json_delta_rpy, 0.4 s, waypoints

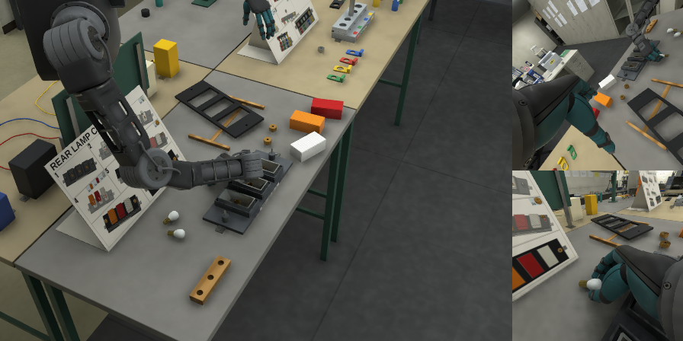R 304 -33 19, -59 6 -81, 9 100 1, 23, tips 15 27 125, 24 64 125, 7 66 125, -10 40 66. L 465 399 297, 0 0 -100, -53 85 0, 96, tips 15 12 123, 21 -106 124, 4 -106 125, -13 -107 122. Base. Camera 381 -1402 1280, 3 74 -67, 100 -5 0

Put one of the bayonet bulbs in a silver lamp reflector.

{"right": {"position": {"x": -0.1, "y": -0.1, "z": -0.2}, "grip": 0.07, "thumb": {"thumb_x": 0.4, "thumb_y": 10.1, "thumb_z": -2.6}, "index": {"index_x": -0.3, "index_y": -4.4, "index_z": -1.2}, "middle": {"middle_x": -0.9, "middle_y": -4.3, "middle_z": -1.1}, "ring": {"ring_x": 0.0, "ring_y": 0.0, "ring_z": -2.0}}, "left": {"position": {"x": 0.1, "y": -0.2, "z": 0.1}}, "base": {"forward": -0.2, "left": 0.1, "turn_left": 0.0}}
